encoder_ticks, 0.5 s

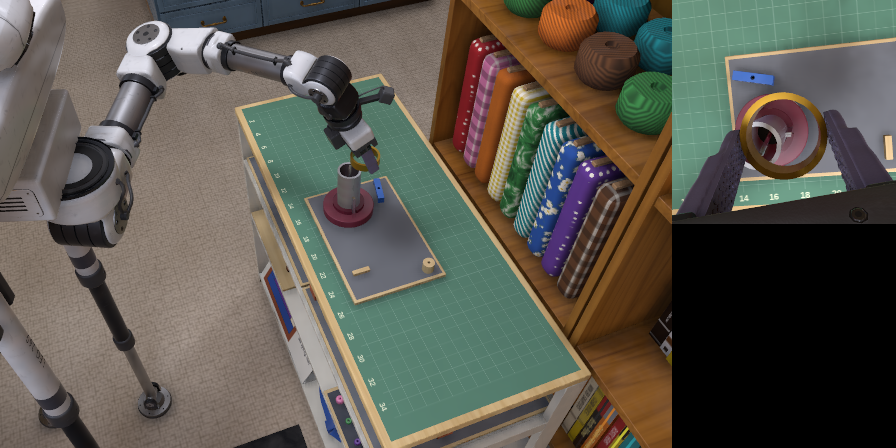R joints -82 99 78 115 -86 -86 122, 710 205 193, 32 14 -94, 41 -91 0, 59. Torso joints 547. Camera 588 -737 1093, 5 65 -76, 100 -7 1
1115,3175,2937,3351,1073,1072,3433,59,547

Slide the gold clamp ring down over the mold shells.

1049,3142,2974,3401,1115,1096,3420,49,547
